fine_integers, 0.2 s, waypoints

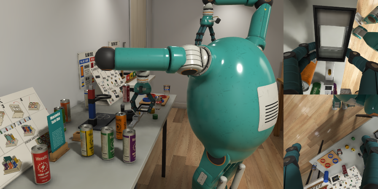R 243 -183 461, 0 0 -100, 0 100 0, 126, tips 0 -75 146, 12 74 147, -12 74 147. L 315 232 128, 1 -1 -100, -82 -57 0, 55, tips 0 37 145, 12 -35 146, -12 -35 146. Base. Camera -602 1010 523, 74 -62 -25, -64 -77 0
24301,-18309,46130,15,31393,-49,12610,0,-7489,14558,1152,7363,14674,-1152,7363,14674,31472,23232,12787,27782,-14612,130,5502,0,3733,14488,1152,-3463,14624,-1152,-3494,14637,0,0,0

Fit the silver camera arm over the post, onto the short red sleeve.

24297,-18302,46150,9,31382,-43,12610,0,-7487,14559,1151,7360,14675,-1152,7360,14675,35171,23914,17287,27827,-14635,18,4008,0,-509,12810,1152,113,13439,-1151,-14,13534,0,-4,-4
